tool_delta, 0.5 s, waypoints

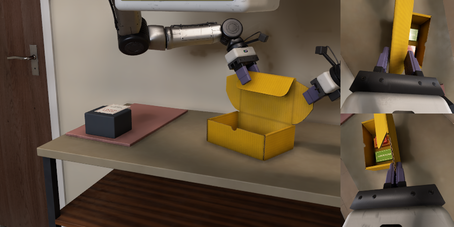R 410 275 1141, -49 66 57, 77 2 64, 2. L 262 249 1292, 35 82 -45, -78 0 -62, 39. Base. Camera 451, 0 27 96, 100 0 0

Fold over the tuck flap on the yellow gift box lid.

R499501500500497499498 L474497483500508501499 B500500500
